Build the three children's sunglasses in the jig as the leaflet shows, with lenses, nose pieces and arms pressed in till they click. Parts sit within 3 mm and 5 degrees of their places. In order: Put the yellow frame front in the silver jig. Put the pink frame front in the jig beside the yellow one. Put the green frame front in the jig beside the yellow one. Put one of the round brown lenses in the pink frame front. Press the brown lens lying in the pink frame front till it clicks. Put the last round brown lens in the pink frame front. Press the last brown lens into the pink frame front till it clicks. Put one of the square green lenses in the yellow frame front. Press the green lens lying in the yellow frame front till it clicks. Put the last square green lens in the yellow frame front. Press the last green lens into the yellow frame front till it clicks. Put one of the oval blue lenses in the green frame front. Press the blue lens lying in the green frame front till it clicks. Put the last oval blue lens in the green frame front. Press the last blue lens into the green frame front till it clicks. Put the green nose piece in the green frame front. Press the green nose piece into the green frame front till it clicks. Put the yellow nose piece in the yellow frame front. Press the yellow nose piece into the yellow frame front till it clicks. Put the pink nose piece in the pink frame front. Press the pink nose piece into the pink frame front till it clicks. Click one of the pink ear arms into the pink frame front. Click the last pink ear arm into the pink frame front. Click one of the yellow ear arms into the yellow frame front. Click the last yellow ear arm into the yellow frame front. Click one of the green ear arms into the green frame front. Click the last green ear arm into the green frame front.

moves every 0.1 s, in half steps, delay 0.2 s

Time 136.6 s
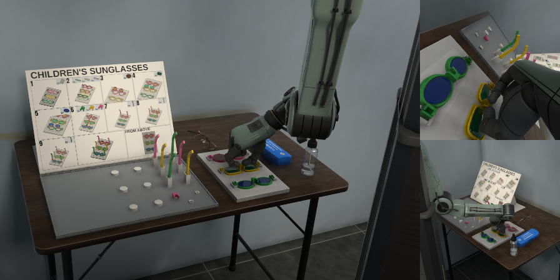C525 R533676573480595523408490462001t522541628i525568630m508554575r486552567e562600495

hold
Rt500498500i500501500
Ri500501500
Rt500496500i499503500
Rt500495500i499507500m500499504r500498504
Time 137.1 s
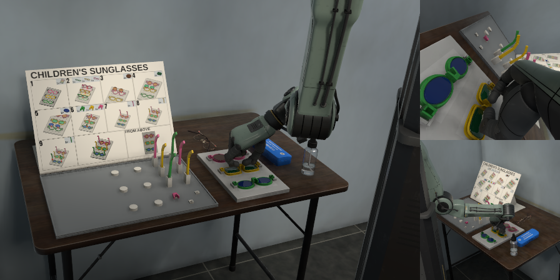C525 R533676573480595523408490462003t522539628i524569631m508554575r486552567e562600495

Rt500497501i499507500m500498508r500497507
Rt500500501m500498509r500497508
R500486500m500499508r500499507
R498472498m499500506r500500505
R485482494r500500504
